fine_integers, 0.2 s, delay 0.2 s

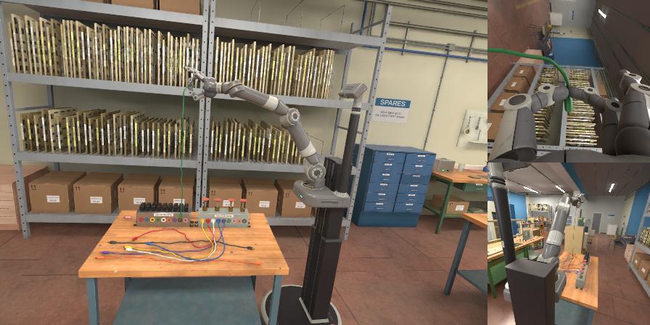R 878 -36 945, 91 -42 -2, 2 -1 100, 0, tips 0 -12 159, 30 95 176, 0 9 162, -30 95 176. Base. Camera 830 1588 925, -18 -95 -24, -98 16 8
87788,-3592,94470,14029,8966,8782,0,0,-1247,15911,3034,9474,17609,0,915,16180,-3034,9469,17600,0,0,0

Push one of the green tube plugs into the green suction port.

95885,-3867,88216,12999,8318,9235,12,0,404,14816,3034,9506,17649,0,-1669,14368,-3034,9449,17574,-1,0,2
